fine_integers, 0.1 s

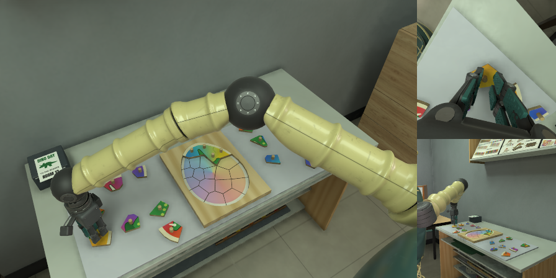R 806 278 58, 0 0 -100, 99 14 0, 24. Camera 215 369 944, 50 -48 -72, -71 -70 -2
80558,27779,5777,20602,23701,-41,2399

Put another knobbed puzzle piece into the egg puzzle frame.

80601,27672,5748,20704,23612,-30,2399
